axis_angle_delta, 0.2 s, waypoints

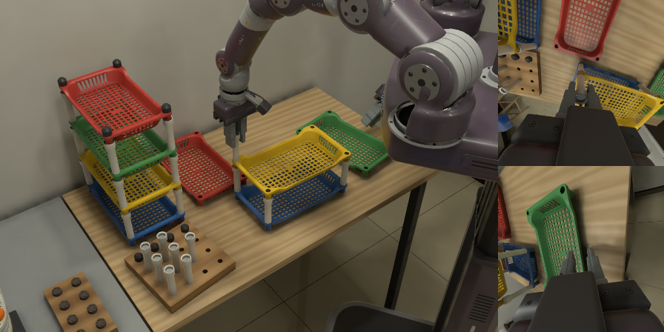R 221 -410 53, 53 27 -81, -37 -78 -50, 25. L 495 -1 210, 2 -1 -100, -47 -88 0, 22. Base. Camera 67 1008 1037, 28 -71 -64, -94 -35 -2

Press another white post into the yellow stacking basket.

right position: 0.1 0.0 0.0; rotation: 0.00 1.00 -0.02 0.1
left position: -0.1 0.0 0.0; rotation: 0.13 0.99 -0.03 0.7; gripper: 3.4
base: 0.0 0.0 0.0
